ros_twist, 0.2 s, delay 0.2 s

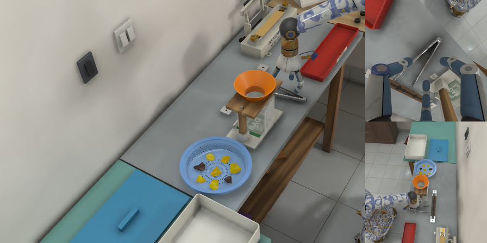R 569 225 74, -1 0 -100, -46 89 1, 65, tips 0 -40 147, 35 20 147, -35 20 147. Base. Camera -343 1258 1330, 60 -36 -72, -62 -78 -12

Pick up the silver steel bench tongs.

twist: {linear: {x: 0.000, y: 0.000, z: 0.000}, angular: {x: 0.00, y: 0.00, z: 0.00}}
gripper: {position: 0.066}
thumb: {thumb_x: 0.000, thumb_y: 0.000, thumb_z: 0.000}
index: {index_x: 0.000, index_y: 0.000, index_z: 0.000}
middle: {middle_x: 0.000, middle_y: 0.000, middle_z: 0.000}
cmd_vel: {linear: {x: 0.000, y: 0.000}, angular: {z: 0.00}}
